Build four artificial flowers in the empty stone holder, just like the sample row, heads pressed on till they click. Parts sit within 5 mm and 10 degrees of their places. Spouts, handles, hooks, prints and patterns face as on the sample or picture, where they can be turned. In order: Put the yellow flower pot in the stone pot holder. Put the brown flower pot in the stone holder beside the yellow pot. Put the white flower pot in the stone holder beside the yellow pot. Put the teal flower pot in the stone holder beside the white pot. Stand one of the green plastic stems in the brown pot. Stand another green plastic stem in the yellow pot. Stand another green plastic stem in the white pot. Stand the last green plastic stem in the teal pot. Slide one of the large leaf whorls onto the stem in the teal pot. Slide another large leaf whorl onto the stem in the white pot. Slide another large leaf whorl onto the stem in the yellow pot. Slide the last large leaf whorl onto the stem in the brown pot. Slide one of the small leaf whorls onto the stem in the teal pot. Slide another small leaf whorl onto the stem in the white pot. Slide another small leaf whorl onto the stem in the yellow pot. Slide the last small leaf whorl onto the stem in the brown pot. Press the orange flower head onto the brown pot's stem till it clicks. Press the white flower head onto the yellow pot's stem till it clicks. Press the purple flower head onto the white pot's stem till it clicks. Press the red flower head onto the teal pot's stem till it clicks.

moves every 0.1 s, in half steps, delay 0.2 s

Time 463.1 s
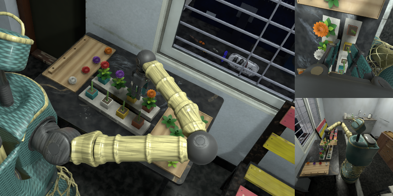C551 R535801498499600501439500421033e581734389

R597540475499504498500
R590552485499504498500
R582564497499506498500
R574576508
R566582514499504498500
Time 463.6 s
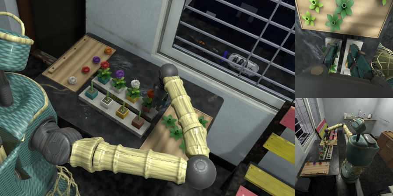C551 R561812491499600501435500424033e582749373

R563580517
R560572516501502497500
R549554511501502497500
R532534507
R515516504
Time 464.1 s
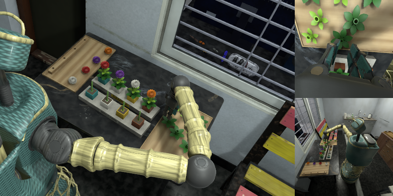C551 R579832495499600500433499426033e584753376

hold
hold
R498500501
hold
hold
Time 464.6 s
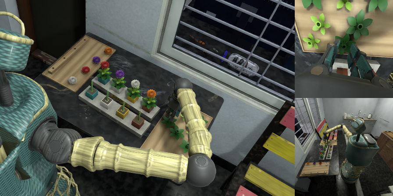C551 R582835495499600500433500426033e584754377

hold
hold
hold
R498498501
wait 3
R496508502
R494518501
R494524501
R496528500
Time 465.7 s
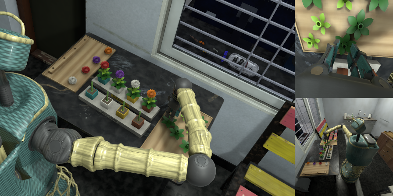C551 R581836496500600500433500426033e584754378

R498528501
R498526501
R497526499
R497522499
R500510500
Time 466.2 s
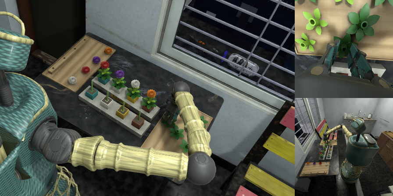C551 R581844496500600500433500426033e585755380

hold
R498498501
R498498501500500500473
hold
hold
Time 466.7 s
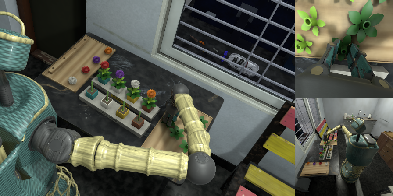C551 R581846496500600500433500426033e585755380

hold
hold
hold
hold
hold
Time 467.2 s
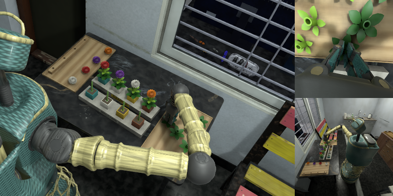C551 R581846496500600500433500426011e585755380

R498482501
R498462501
R498434501e497496488
R497412499
R496398500
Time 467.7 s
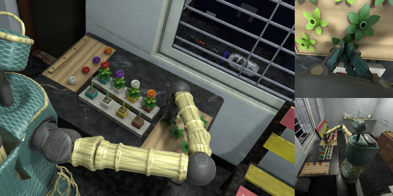C551 R581841496500600500433500426011e584755379

R488394503497496499500
R471398509497494499500
R454406515500494500500
R436418519500494500500
R421432521498494501500
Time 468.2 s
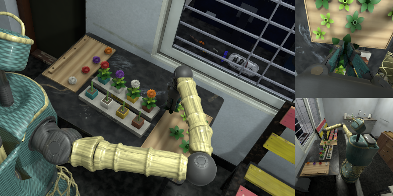C551 R577813497500600500435500424011e583749377

R411446526498494501500
R402458527500494500500
R399468529501494502500e496462548
R399474529501494502500
R399480529499494503500
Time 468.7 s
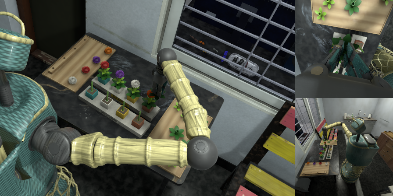C551 R554797503501600500439501420011e581737385

R397480530499494503500
R394484529501494502500
R393492530501494502500
R395502531501494502500
R395510531501496502500e476466582
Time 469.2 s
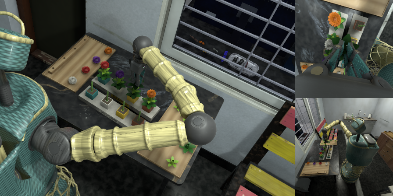C551 R526792511501600500444500417011e578724402

R397520530e475474584
R401532528
R409542527
R419548524
R440540517
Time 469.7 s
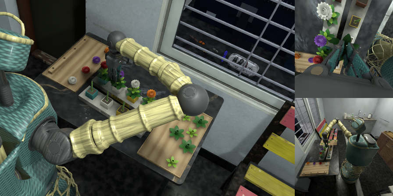C551 R498797519501600500446500416011e571714425

R461528511
R480514505
hold
hold
hold
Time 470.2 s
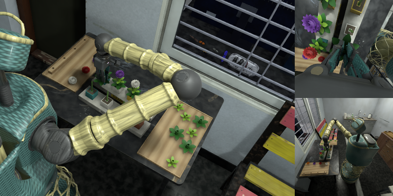C551 R486805523500600500446500416011e566711440

hold
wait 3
R483502506
R465502510
R449504514
R446504516
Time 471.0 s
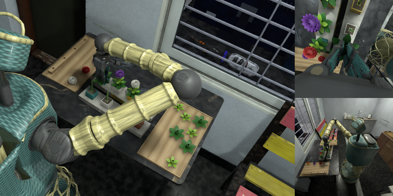C551 R485805523500600500446500416011e565711442

R459510512
R475516507
R488518503
R496518502
R500518500
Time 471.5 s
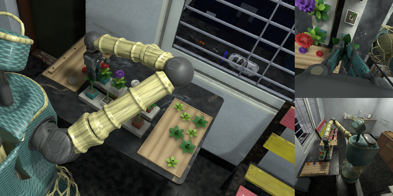C551 R474807527500600500446500416011e559708453

R500518500
R500522500
R497530499e506516513
R497540499
R500548500
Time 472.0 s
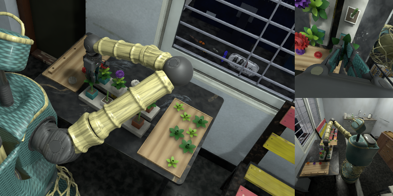C551 R473813527500600500446500416011e559710455

R500552500
R497554499
R500548500
R500540500
R500530500
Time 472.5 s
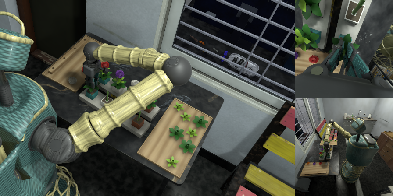C551 R473825527500600500446500416011e559716461

R500522500
R498512501
hold
hold
R500504500
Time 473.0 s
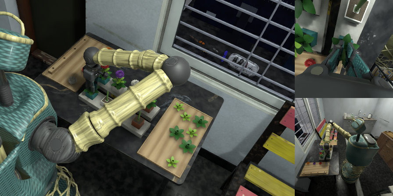C551 R473831527500600500446500416011e559718464

R500502500500500500521
hold
hold
hold
hold
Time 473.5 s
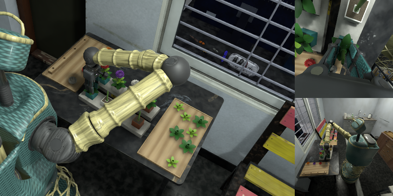C551 R473831527500600500446500416033e559718464

hold
R500484500
R500462500
R500436500
R502416499
R516410488
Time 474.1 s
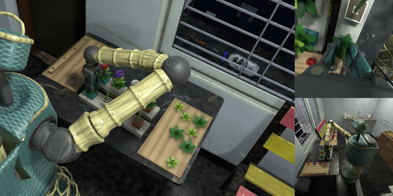C551 R473827527500600500446500416032e559717462

R537418474e527482424
R559440460e541500408
R576464450
R586484443
R588496442
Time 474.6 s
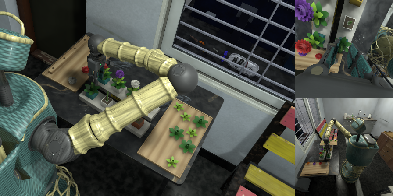C551 R483805520500600501446500416032e567711438

R588502442
R589506444
R591508445
R592510447e530564394
R591512449
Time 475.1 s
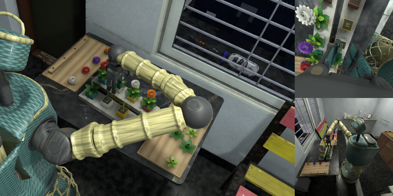C551 R504804506499600501446500416032e576720413

R595516452
R594518455
R594522456
R594526461
R597530466
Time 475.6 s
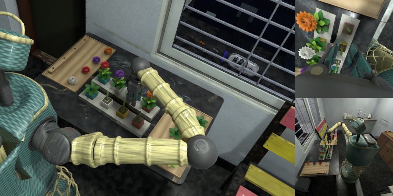C551 R530808492499600501446500416032e582739384

R595536472
R595540476
R595544482
R595548487
R593550488
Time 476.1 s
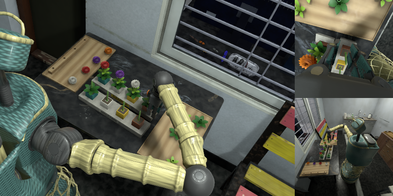C551 R556816483499600501446500416032e581756365

R592550489
R587548488
R581546489
R560536492
R538524496
